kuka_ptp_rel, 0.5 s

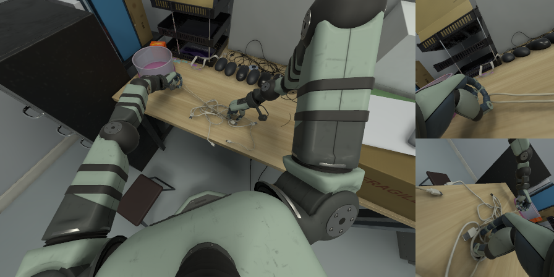R joints 135 13 -31 114 -52 -11 -70, 442 -266 763, -1 1 -100, 57 82 1, 12, tips 13 22 104, 12 57 105, 5 37 62, -8 33 55. L joints 83 -9 81 15 22 -25 -70, 715 -89 779, 6 -52 -85, -85 42 -31, 0, tips 16 -38 91, 16 -49 91, 5 -38 53, -8 -36 47. Torso joints 568. Camera 116 -23 1282, 45 -16 -88, -33 -94 0

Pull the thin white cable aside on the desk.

R: PTP_REL {A1 -0.05, A2 0.09, A3 -0.02, A4 -0.03, A5 -0.03, A6 -0.01, A7 -0.07}
R: GRIP(14.3)
R: SET_index({index_x -0.3, index_y -0.2, index_z 1.0})
L: PTP_REL {A1 1.57, A2 14.65, A3 3.45, A4 28.09, A5 1.05, A6 20.84, A7 -0.28}
L: GRIP(0.1)
